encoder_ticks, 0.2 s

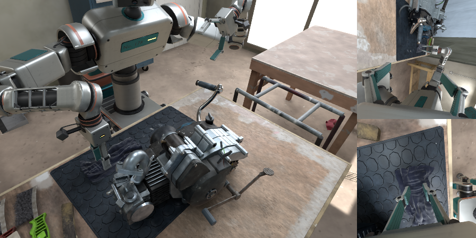R joints 107 72 -75 113 -131 123 86, 544 -434 23, 1 0 -100, -100 -3 -1, 40. L joints 87 48 -26 122 -93 95 40, 500 126 260, 4 -86 -52, -11 -52 85, 144. Torso joints 130. Camera 1092 -624 654, -54 55 -64, 69 72 3
3268,2873,1196,3335,561,3442,3032,40,3037,2593,1756,3435,988,3130,2499,144,130

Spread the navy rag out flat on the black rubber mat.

3264,2869,1195,3330,560,3438,3032,68,3038,2592,1755,3435,988,3130,2499,144,130
